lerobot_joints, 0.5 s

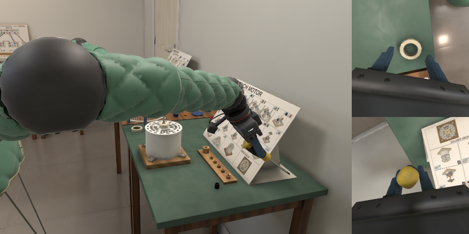R joints 120 44 -124 99 -99 57 61, 921 -279 163, 53 -3 -85, 6 100 0, 33. L joints 109 64 -113 126 93 -80 -54, 615 300 46, 0 -1 -100, -91 41 0, 72. Torso joints 515. Camera 511 -947 540, 21 91 -35, 98 -22 3
{"right_j1.pos": 120.3, "right_j2.pos": 44.1, "right_j3.pos": -123.8, "right_j4.pos": 98.5, "right_j5.pos": -99.3, "right_j6.pos": 57.0, "right_j7.pos": 61.0, "right_grip.pos": 30, "left_j1.pos": 108.9, "left_j2.pos": 63.5, "left_j3.pos": -112.6, "left_j4.pos": 126.1, "left_j5.pos": 93.0, "left_j6.pos": -80.1, "left_j7.pos": -53.6, "left_grip.pos": 65, "t1.pos": 515.0}

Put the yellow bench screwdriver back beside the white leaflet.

{"right_j1.pos": 109.5, "right_j2.pos": 46.6, "right_j3.pos": -121.3, "right_j4.pos": 99.5, "right_j5.pos": -136.5, "right_j6.pos": 43.8, "right_j7.pos": 79.7, "right_grip.pos": 22, "left_j1.pos": 108.8, "left_j2.pos": 63.5, "left_j3.pos": -112.7, "left_j4.pos": 126.1, "left_j5.pos": 92.9, "left_j6.pos": -80.0, "left_j7.pos": -53.5, "left_grip.pos": 65, "t1.pos": 516.4}
